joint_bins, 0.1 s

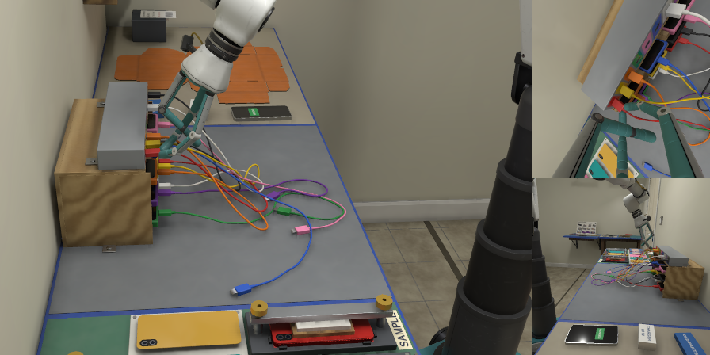R joints 85 42 -95 85 -122 70 72, 698 -234 1036, 46 -19 -87, -80 32 -50, 38, tips 0 53 154, 7 8 200, -9 8 199. Torso joints 517. Base. Camera 1068 763 1596, -44 -74 -50, -87 48 5

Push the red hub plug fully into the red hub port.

128 129 128 131 126 128 131 67 128 128 128 128 125 127 130 126 128 128 128 128 128
